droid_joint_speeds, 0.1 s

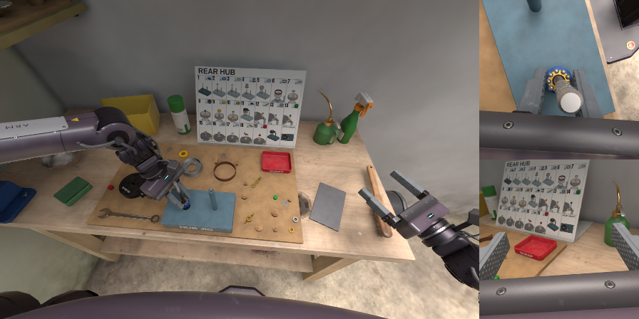R joints 104 125 -142 124 12 32 -123, 418 -336 207, 86 52 0, 52 -86 0, 110. L joints 106 62 -123 113 -58 23 -151, 391 200 94, -17 -40 -90, -93 37 0, 27. Torso joints 802. Base. Camera 130 5 628, 63 5 -78, 8 -100 0

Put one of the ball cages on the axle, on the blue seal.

[0.00, 0.00, 0.00, 0.00, 0.00, 0.00, 0.00, 0.00, 0.00, 0.00, 0.00, 0.00, 0.00, 0.00, 0.00, 0.65, 0.000, 0.000, 0.000, 0.00]
